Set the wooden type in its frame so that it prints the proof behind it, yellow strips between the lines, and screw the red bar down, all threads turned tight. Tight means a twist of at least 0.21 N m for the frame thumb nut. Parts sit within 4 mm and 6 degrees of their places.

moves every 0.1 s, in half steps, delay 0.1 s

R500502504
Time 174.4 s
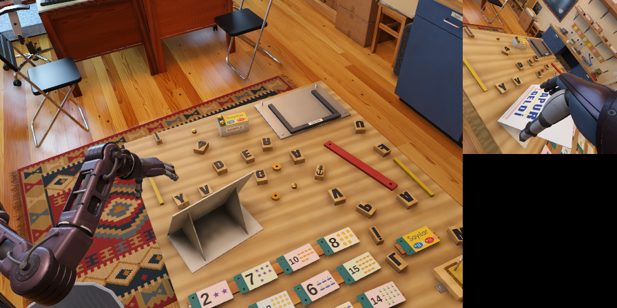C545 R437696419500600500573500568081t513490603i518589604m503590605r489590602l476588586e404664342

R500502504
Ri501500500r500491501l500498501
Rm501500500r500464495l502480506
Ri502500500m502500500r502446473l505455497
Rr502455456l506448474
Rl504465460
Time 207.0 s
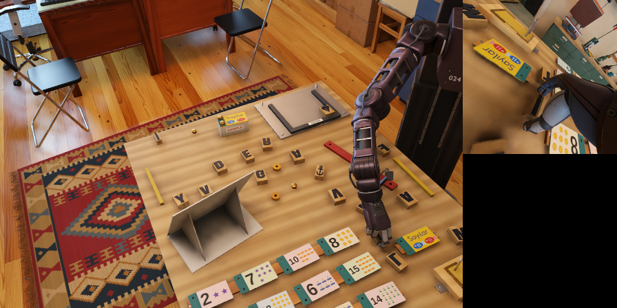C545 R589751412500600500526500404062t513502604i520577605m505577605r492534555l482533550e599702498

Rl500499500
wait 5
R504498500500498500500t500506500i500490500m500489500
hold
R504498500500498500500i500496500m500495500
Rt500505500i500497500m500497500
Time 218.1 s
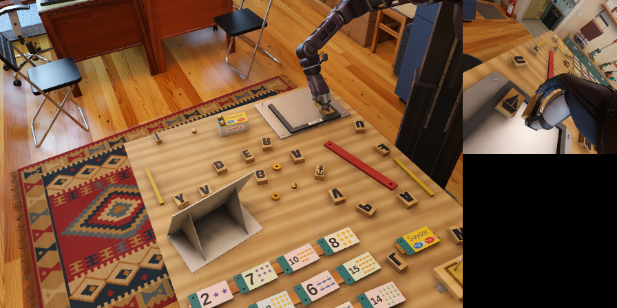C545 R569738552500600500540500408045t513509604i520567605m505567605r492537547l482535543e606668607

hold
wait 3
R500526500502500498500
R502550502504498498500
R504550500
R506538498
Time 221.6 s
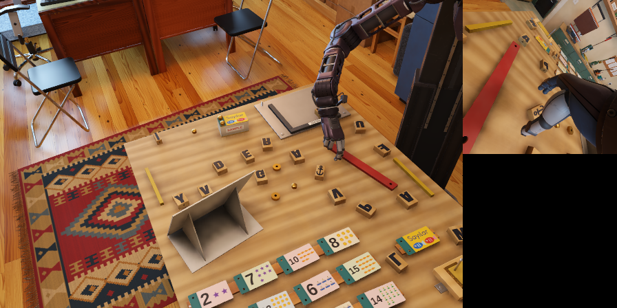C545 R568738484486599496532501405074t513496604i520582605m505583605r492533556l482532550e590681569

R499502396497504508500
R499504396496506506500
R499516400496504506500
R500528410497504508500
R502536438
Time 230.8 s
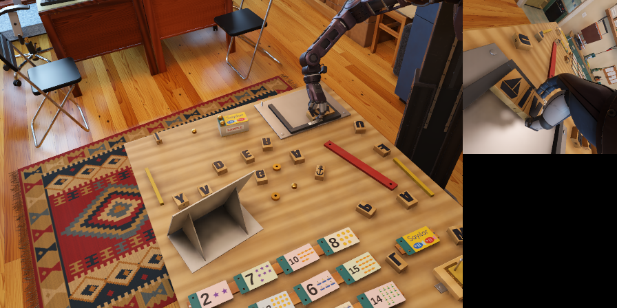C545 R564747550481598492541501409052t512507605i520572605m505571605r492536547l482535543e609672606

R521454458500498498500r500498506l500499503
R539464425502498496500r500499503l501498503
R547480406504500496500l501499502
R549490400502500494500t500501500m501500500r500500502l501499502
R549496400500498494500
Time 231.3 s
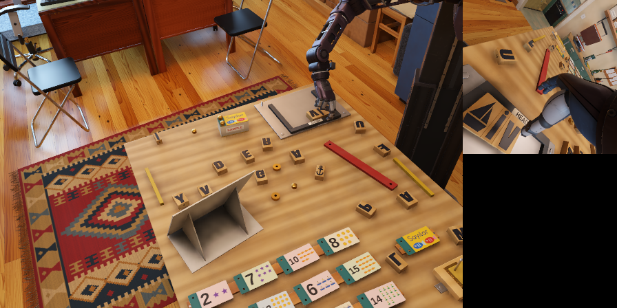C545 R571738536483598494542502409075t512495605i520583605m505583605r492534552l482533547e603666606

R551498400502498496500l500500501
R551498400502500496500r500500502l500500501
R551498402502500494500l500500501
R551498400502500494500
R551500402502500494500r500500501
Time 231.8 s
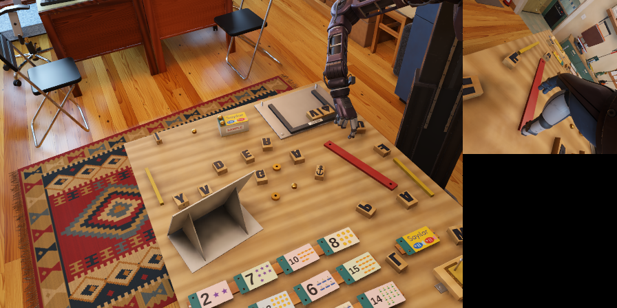C545 R585737510487599495543501410074t512496605i520583605m506583605r492534555l482532549e593671592

R553500400502498494500
R551498400502498494500
R551498402e524558414
R551498402500500496500e528554410
R551498402502500494500e527544406
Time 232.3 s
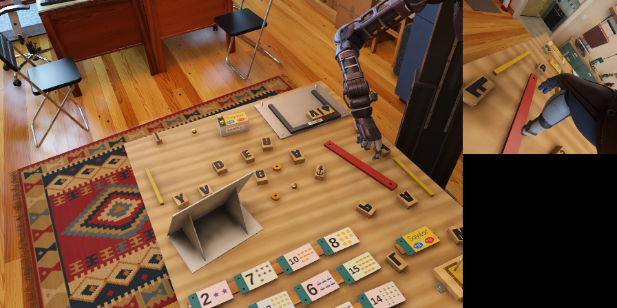C545 R599738483492600497543501410074t512496605i520583605m506583605r492534555l482532549e595686570

R551500402502500494500
R551500404502500496500
R551504404502498496500
R547514406500498496500
R546526415500500496500
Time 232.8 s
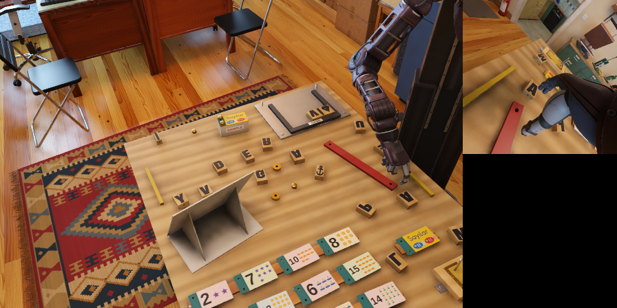C545 R612738456497600500544501410074t512496605i520583605m506583605r492534555l482532549e604695542

R534534441
R518536471500500498500
R507524489
hold
R502500502
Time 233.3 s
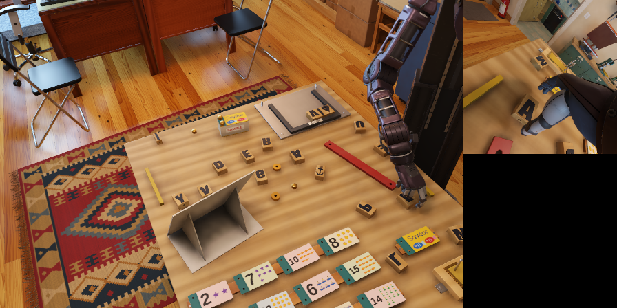C545 R620746442500600500544500410074t512496605i520583605m506583605r492534555l482532549e611696528

hold
hold
hold
R502500502
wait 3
R502508506t500511500i500488500m500488500
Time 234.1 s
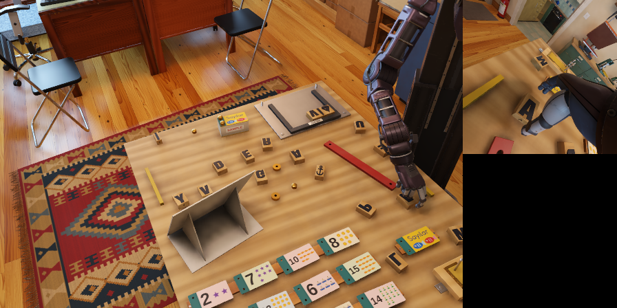C545 R620746443500600500544500410074t512496605i520583605m506583605r492534555l482532549e611696528

R503518508
R505522508t500510500i500489500m500488500
R506520506t500508500
R504512502t500503500i500495500m500495500
Rt500503500
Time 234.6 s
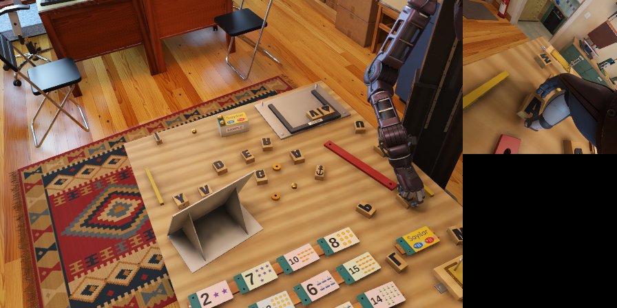C545 R620750444500600500544500410050t513508605i520570605m506570605r492534555l482532549e612697529

R502500500t500501500i500499500m500498500
Rt500508499i500498500m500497499r500500498l500501499
Rt501514498i499495499m499494498l501500498
Rt501515498i499494499r500500497
Rt501516498i499491499m500491498l501500498
Rr500500498l501500498
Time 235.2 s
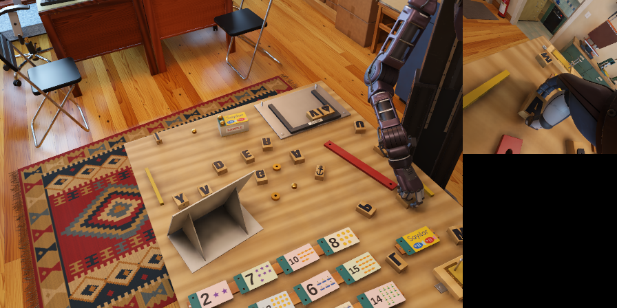C545 R620751444500600500544500410046t513510604i519569605m505568605r492534553l482533548e613697529

Rr500500498
Rr500500498l500500498
R502494502
R500474506t500516498m499491499r500500498l500500498
R493454515
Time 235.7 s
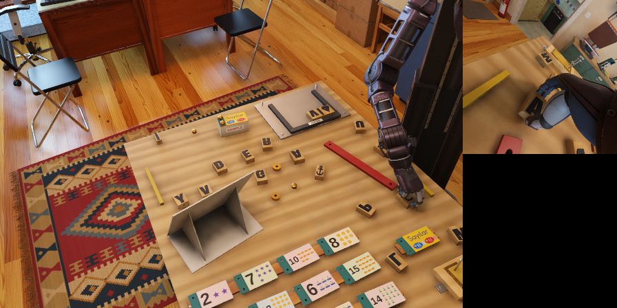C545 R620751444500600500544500410045t513510605i520568605m506568605r492534551l483533545e612697529

R477444538
R460444563r500501498l500501499
R450460582
R446480588
R444492590500502500500
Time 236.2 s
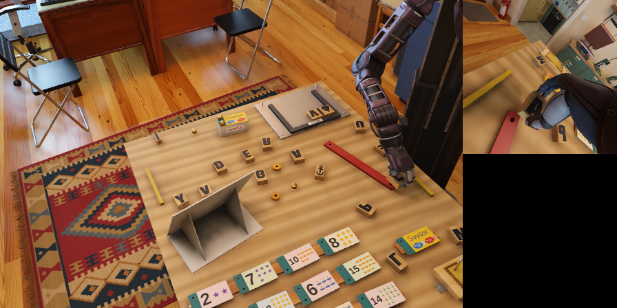C545 R612738456500600500544500410045t512510605i519568605m505567605r492534548l482533543e603695542

R444498588
R442500590t501515498i500493499m500492498r499501499l500501500e476470584
R444500590
R444502590502502500500
R444500588
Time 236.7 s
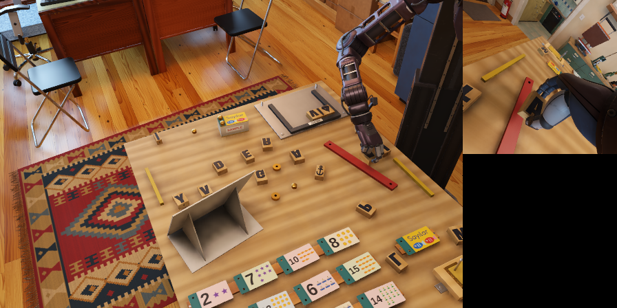C545 R596737482500600499543499410045t512510605i520568605m505567605r491535547l482534543e595687567

R442500588
R442500588
R444500588500502500500
R444500588
R444500590
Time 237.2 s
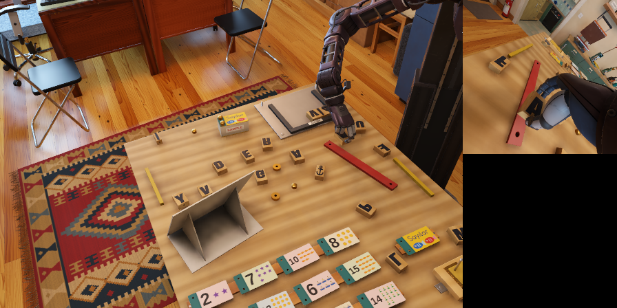C545 R580737506500600499542499409045t512510604i520568605m505567605r491535547l482535543e591674585

R442500590
R442502590502502502500
R444502588
R446506586502502500500
R448512584
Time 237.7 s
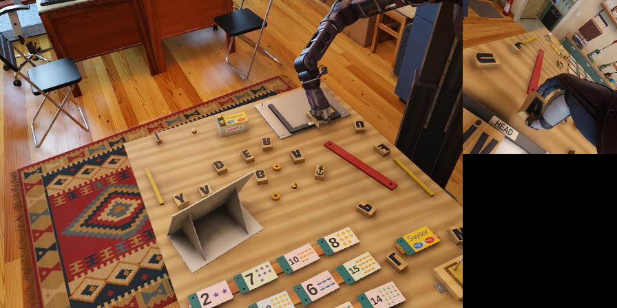C545 R564737531500600499541499409045t512510604i520568605m505567605r491535547l482535543e594669595

R462518563
R477522538
R489516517
hold
hold
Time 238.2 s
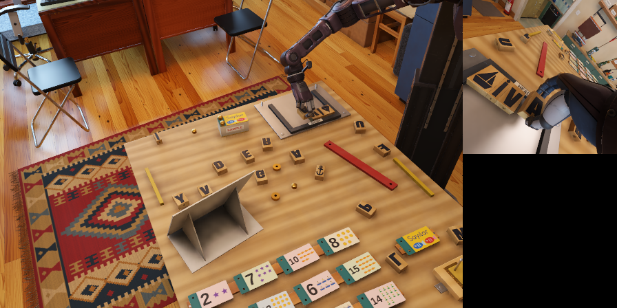C545 R554742546500600499540499408045t512510604i520568605m505567605r491535547l482535543e595670594

R502500498
hold
hold
hold
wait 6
R502516496502498500500
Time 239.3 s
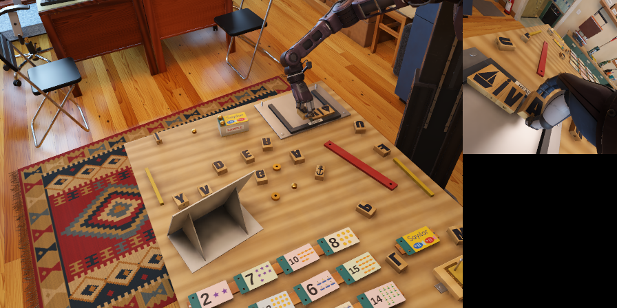C545 R554742546500600500540500409045t512510604i520568605m505567605r491535547l482535543e595670594

R504532494
R506532494502498502500
R508524495
R510514497
R510506497
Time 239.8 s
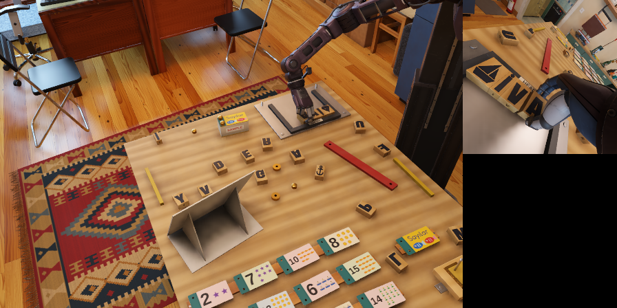C545 R555748545499600501542501409045t512509604i520567605m505567605r491535547l482535543e595674591

hold
R506500496
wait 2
R504498498t500513499i500496500m500495499r500501500
R504496498t500504500i500499500m500498500r500501500
R504494496t500499500i500501500m500501500r500499500
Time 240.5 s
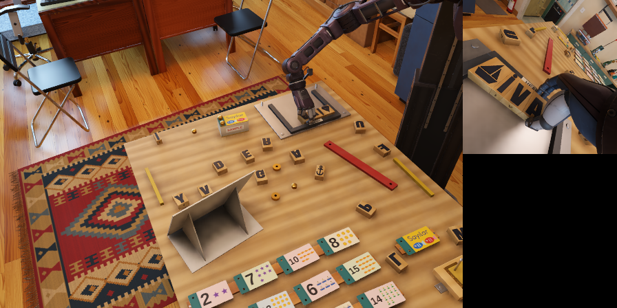C545 R555749545499600501542501409046t512508604i520567605m505566605r491536547l482535543e596674591

R504488496t500497500i500503500m500503500r500499500
R502470498t500496500i500505500m500505500
R508452493t501487499i500515500m500515500r500500501l500500501
R528450468500502500500t501490500r500499505l500499504
R552460438500506500500t501493500i500510500
